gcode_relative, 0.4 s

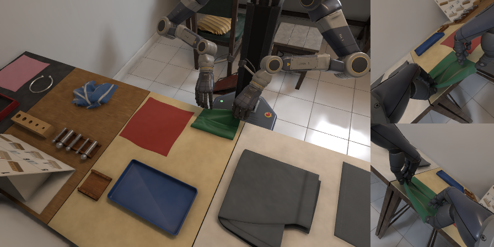R 447 -63 39, 22 17 -96, 94 24 26, 27, tips 14 25 126, 23 67 129, 4 67 127, -13 68 123, -30 70 111. L 464 63 43, 17 -15 -97, -95 25 -20, 0, tips 14 -40 125, 22 -51 126, 4 -48 125, -12 -47 121, -28 -49 109. Base. Camera 1055 191 800, -49 -33 -81, -44 89 -9

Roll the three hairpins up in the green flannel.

T1 G91 G1 X-10.9 Y1.6 Z-6.5 A1.4 B-3.8 C-0.5 S62.1
T1 M100 (thumb) -0.4 -3.1 -0.6
T1 M100 (index) -1.3 3.7 -0.9
T1 M100 (middle) -0.1 5.9 -1.5
T1 M100 (ring) 0.4 5.6 -1.1
T1 M100 (little) -0.2 5.5 -1.7
